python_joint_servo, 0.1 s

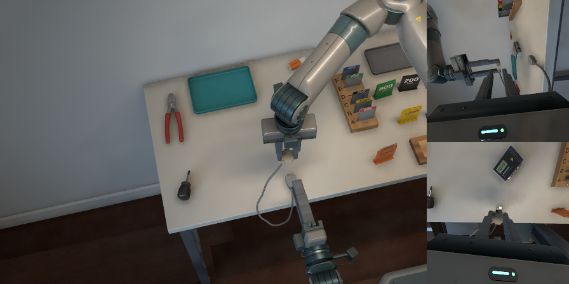R joints -25 109 18 119 101 -74 -48, 450 -483 133, -1 0 -100, -99 13 1, 30. L joints 53 0 -83 95 -119 8 -98, 450 -386 131, 0 -100 0, 0 0 -100, 27. Torso joints 693. Camera 665 144 1473, -2 -47 -88, -98 20 -8
right.servo_j([-0.445, 1.906, 0.314, 2.081, 1.769, -1.299, -0.834])
right.gripper.move(0.030)
left.servo_j([0.925, 0.007, -1.442, 1.653, -2.080, 0.145, -1.705])
left.gripper.move(0.027)
torso.move(0.693)

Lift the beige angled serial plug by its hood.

right.servo_j([-0.437, 1.901, 0.324, 2.093, 1.768, -1.307, -0.942])
right.gripper.move(0.020)
left.servo_j([0.915, -0.027, -1.432, 1.620, -2.095, 0.155, -1.709])
